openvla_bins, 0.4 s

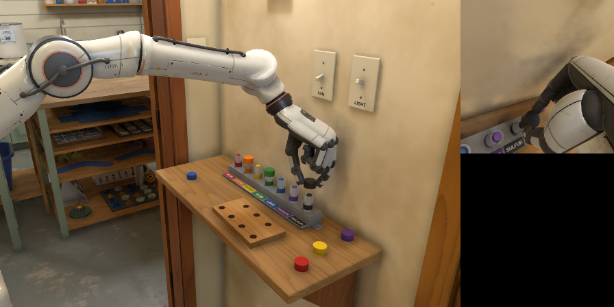R 198 62 944, 1 93 36, 95 10 -28, 12, tips 21 43 176, 22 89 178, 10 64 89, -14 61 80, -31 60 72. Camera 528, -1 -93 -37

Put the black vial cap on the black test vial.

127 141 133 130 128 129 0 128 128 128 128 128 128 128 128 128 128 128 128 128 128 128
